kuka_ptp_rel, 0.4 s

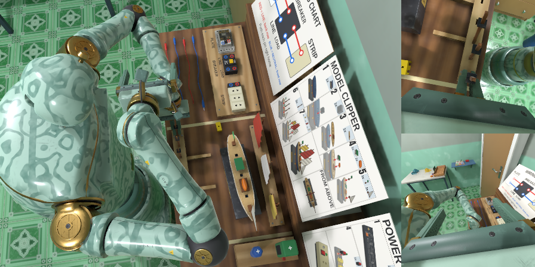R joints 104 20 -52 130 -116 71 11, 288 96 492, 11 91 -40, 99 -7 12, 110. L joints 54 55 -76 134 -138 76 -37, 316 112 53, 0 -45 -89, -100 0 0, 7. Torso joints 310. Base. Camera 372 -375 1225, 2 37 -93, 99 -14 -3

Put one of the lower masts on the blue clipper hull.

L: PTP_REL {A1 2.78, A2 0.33, A3 1.63, A4 1.61, A5 2.56, A6 2.72, A7 0.00}
L: GRIP(0.0)
